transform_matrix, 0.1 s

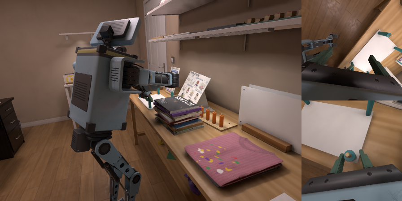R 426 55 85, 57 5 -82, 10 -100 1, 46. L 363 295 296, 2 2 -100, 100 -2 2, 110. Base. Camera -481 -994 535, 63 71 -31, 73 -67 -7
right matrix: 0.814 0.095 0.573 0.426 0.083 -0.995 0.047 0.055 0.575 0.010 -0.818 0.085; gripper: 0.046
left matrix: 0.019 1.000 0.024 0.363 1.000 -0.020 0.018 0.295 0.018 0.024 -1.000 0.296; gripper: 0.110
base: 0.000 0.000 0.000

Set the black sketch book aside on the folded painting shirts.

right matrix: 0.814 0.095 0.573 0.420 0.083 -0.995 0.048 0.054 0.575 0.009 -0.818 0.088
left matrix: 0.019 1.000 0.024 0.365 1.000 -0.020 0.018 0.299 0.018 0.023 -1.000 0.296; gripper: 0.070
